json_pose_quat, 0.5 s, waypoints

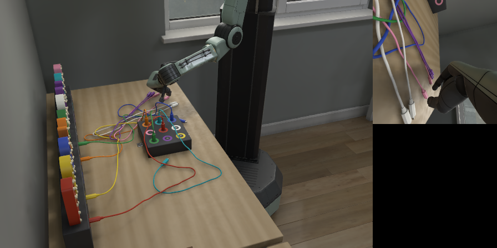R 256 -314 44, -64 17 -75, -32 -95 5, 10, tips 20 35 148, 21 77 150, 8 53 89, -14 48 80. Base. Camera 1710 186 840, -82 -22 -53, -26 97 -1
{"arm": {"position": [0.256, -0.314, 0.044], "rotation": [0.033, -0.921, 0.160, 0.355], "gripper": 0.010, "thumb": [0.020, 0.035, 0.148], "index": [0.021, 0.077, 0.150], "middle": [0.008, 0.053, 0.089], "ring": [-0.014, 0.048, 0.080]}, "base": [0.000, 0.000, 0.000]}

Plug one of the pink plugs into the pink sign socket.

{"arm": {"position": [0.254, -0.316, 0.023], "rotation": [0.054, -0.857, 0.146, 0.490], "middle": [0.007, 0.052, 0.089], "ring": [-0.014, 0.048, 0.079]}}
